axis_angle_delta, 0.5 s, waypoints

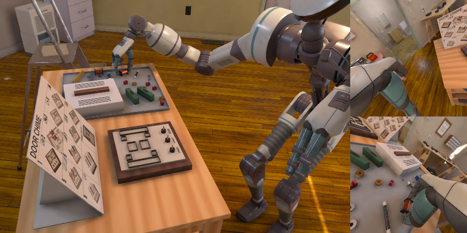R 478 -783 31, 0 1 -100, 100 8 0, 31, tips 21 22 153, 22 94 154, 9 54 93. L 617 291 294, 0 0 -100, -100 -9 0, 119, tips 22 14 152, 30 -130 154, 6 -130 154. Base. Camera 1180 472 732, -54 -62 -57, -78 63 5

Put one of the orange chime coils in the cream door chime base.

right gripper: 2.2; thumb: 0.0 0.7 0.0; index: 0.1 -0.7 0.0; middle: 0.0 0.0 0.0
left position: 0.0 0.0 0.0
base: 0.0 0.0 0.0
